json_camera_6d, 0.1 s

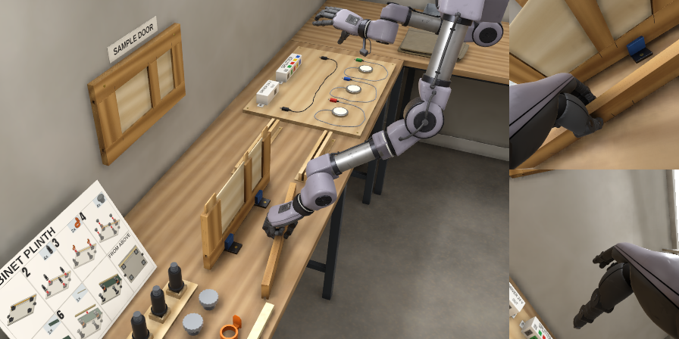R 263 -493 1981, -43 4 90, -76 -55 -34, 96, tips 15 -12 123, 26 105 124, 5 106 125, -16 106 122, -40 102 103. L 76 188 1619, -1 80 60, 97 15 -18, 15, tips 15 -33 124, 22 -63 125, 5 -63 124, -11 -40 64, -27 -38 58. Base. Camera 2010, 1 -80 -60
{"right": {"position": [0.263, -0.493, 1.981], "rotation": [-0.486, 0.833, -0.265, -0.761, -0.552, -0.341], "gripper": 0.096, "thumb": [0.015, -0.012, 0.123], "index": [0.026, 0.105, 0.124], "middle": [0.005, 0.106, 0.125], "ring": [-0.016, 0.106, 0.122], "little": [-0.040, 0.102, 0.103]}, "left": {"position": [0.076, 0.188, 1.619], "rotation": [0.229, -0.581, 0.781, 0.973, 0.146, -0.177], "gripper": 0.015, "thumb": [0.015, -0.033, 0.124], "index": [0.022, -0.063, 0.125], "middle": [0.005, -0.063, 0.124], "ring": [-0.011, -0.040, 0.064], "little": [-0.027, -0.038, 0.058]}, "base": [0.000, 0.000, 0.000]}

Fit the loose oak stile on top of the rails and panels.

{"right": {"position": [0.263, -0.493, 1.981], "rotation": [-0.486, 0.833, -0.265, -0.761, -0.552, -0.341], "gripper": 0.096, "thumb": [0.015, -0.012, 0.123], "index": [0.026, 0.105, 0.124], "middle": [0.005, 0.106, 0.125], "ring": [-0.016, 0.106, 0.122], "little": [-0.040, 0.102, 0.103]}, "left": {"position": [0.076, 0.184, 1.615], "rotation": [0.228, -0.581, 0.781, 0.973, 0.146, -0.176], "gripper": 0.000, "thumb": [0.022, -0.078, 0.096], "index": [0.020, -0.039, 0.114], "middle": [0.005, -0.040, 0.111], "ring": [-0.011, -0.040, 0.061], "little": [-0.027, -0.038, 0.056]}, "base": [0.000, 0.000, 0.000]}
